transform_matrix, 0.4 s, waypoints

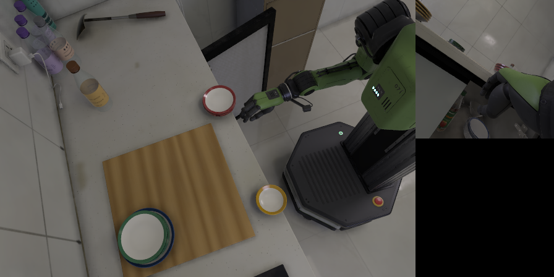R 428 -175 331, 66 4 -75, 75 4 66, 22, tips 15 28 124, 23 65 125, 6 66 125, -10 40 66. Base. Camera 604 293 1254, -1 -43 -90, -96 27 -11
matrix: -0.058 0.750 0.659 0.428 0.998 0.044 0.038 -0.175 0.000 0.660 -0.752 0.331; gripper: 0.022; thumb: 0.015 0.028 0.124; index: 0.023 0.065 0.125; middle: 0.006 0.066 0.125; ring: -0.010 0.040 0.066
base: 0.000 0.000 0.000

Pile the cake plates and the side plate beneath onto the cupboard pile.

matrix: -0.058 0.750 0.659 0.428 0.998 0.044 0.039 -0.176 0.000 0.660 -0.751 0.428; middle: 0.006 0.065 0.125
